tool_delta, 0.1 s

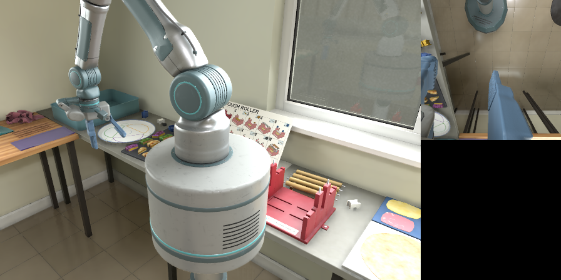R -408 524 1059, 0 100 0, -84 0 -54, 90. Base. Camera 838, 0 43 90, 100 0 0

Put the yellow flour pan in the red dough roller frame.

R493467499500500497500 B500500500
